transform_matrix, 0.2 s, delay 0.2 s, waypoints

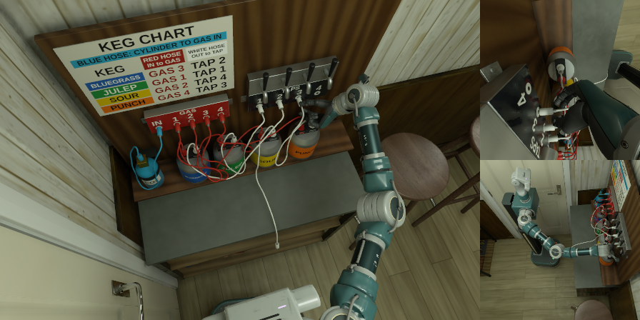R 734 -244 1123, 53 78 -33, -28 -21 -94, 21, tips 15 29 124, 23 65 125, 6 65 126, -10 40 66, -21 39 59. Base. Camera 129 40 2057, 42 -5 -91, -11 -99 0
matrix: 0.802 -0.283 0.527 0.734 -0.587 -0.205 0.783 -0.244 -0.114 -0.937 -0.330 1.123; gripper: 0.021; thumb: 0.015 0.029 0.124; index: 0.023 0.065 0.125; middle: 0.006 0.065 0.126; ring: -0.010 0.040 0.066; little: -0.021 0.039 0.059
base: 0.000 0.000 0.000

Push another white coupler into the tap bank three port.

matrix: 0.804 -0.280 0.525 0.734 -0.585 -0.206 0.785 -0.244 -0.112 -0.938 -0.329 1.123; gripper: 0.019; thumb: 0.015 0.031 0.124; index: 0.023 0.064 0.125; middle: 0.007 0.062 0.125; little: -0.021 0.039 0.060
base: 0.001 0.000 0.001
